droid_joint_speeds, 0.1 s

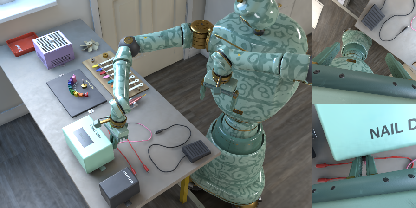R joints 97 53 -102 85 99 -80 82, 594 -369 49, 22 -10 -97, -38 -92 1, 10. L joints 140 6 -102 107 152 -88 118, 347 -37 266, 0 0 -100, 0 -100 0, 110. Torso joints 268. Base. Camera 1240 245 1188, -59 -37 -72, -52 85 0

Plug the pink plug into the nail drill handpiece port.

[-0.01, 0.01, 0.00, 0.00, 0.00, 0.01, -0.03, 0.81, 0.00, 0.00, 0.00, -0.01, 0.00, 0.00, 0.00, 0.00, 0.000, 0.000, 0.000, 0.00]
